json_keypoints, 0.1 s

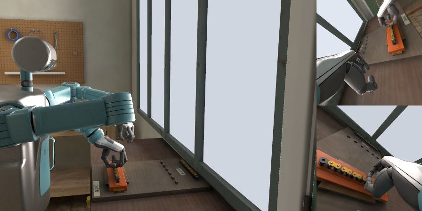R 402 -21 57, 7 -2 -100, 96 -28 7, 0, tips 16 40 106, 20 50 107, 7 44 65. L 473 240 89, 0 0 -100, -57 82 0, 11, tips 17 -28 107, 17 -66 108, 6 -43 74. Base. Camera 310 -1067 445, 24 96 -13, 97 -24 1
{"right": {"points": [393.7, -18.4, 176.5, 392.4, -17.8, 56.1, 411.6, -23.4, 57.5], "thumb": [16.5, 40.5, 106.2], "index": [19.9, 50.1, 107.5], "middle": [6.7, 44.4, 65.4]}, "left": {"points": [473.0, 240.0, 209.0, 463.8, 252.4, 89.0, 481.5, 226.8, 89.0], "thumb": [17.1, -28.5, 106.6], "index": [17.3, -65.9, 108.1], "middle": [6.2, -43.3, 74.1]}, "base": [0.0, 0.0, 0.000]}

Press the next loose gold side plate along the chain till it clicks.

{"right": {"points": [393.8, -17.8, 176.3, 392.4, -17.4, 55.8, 411.6, -23.0, 57.3], "thumb": [17.2, 40.6, 105.2], "index": [19.9, 49.8, 106.4], "middle": [6.7, 44.3, 66.0]}, "left": {"points": [472.9, 240.2, 208.8, 463.7, 252.7, 88.8, 481.5, 226.9, 88.8], "thumb": [17.0, -28.6, 106.7], "index": [17.1, -65.8, 108.1], "middle": [6.6, -43.5, 74.3]}, "base": [0.0, 0.1, 0.000]}
